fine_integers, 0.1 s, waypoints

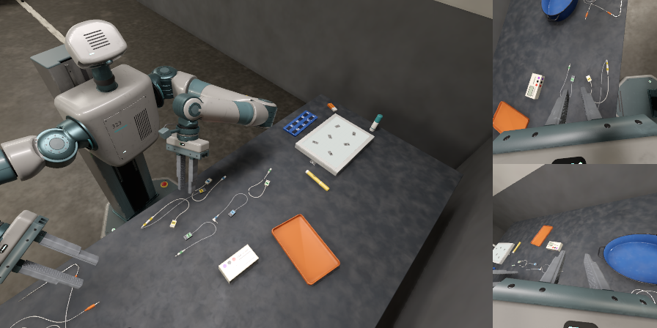R 482 -425 261, 71 32 -62, -3 -87 -49, 47. L 460 -81 170, 24 -41 -88, -97 -11 -21, 31. Camera 851 -417 889, -31 57 -76, 83 55 8
48190,-42532,26058,-24637,3073,-10255,4734,46037,-8140,16996,21230,-19943,7043,3051

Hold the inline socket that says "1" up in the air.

45753,-42347,22313,-24626,3699,-8051,3834,41858,-12663,13495,21468,-21029,4381,2251
